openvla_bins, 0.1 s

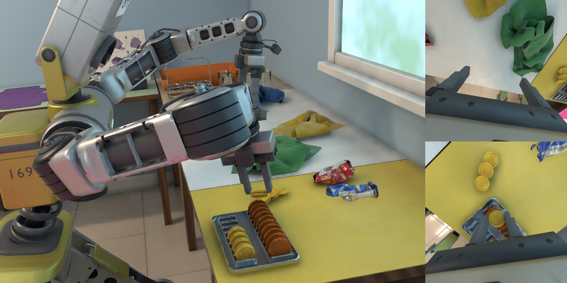R 98 98 952, 26 87 42, 93 -11 -35, 36. L 104 -142 1315, -6 94 32, 21 33 -92, 110. Base. Camera 514, -7 -93 -35

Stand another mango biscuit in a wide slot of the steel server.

123 130 123 104 120 130 77 128 128 128 128 128 128 255 128 128 128
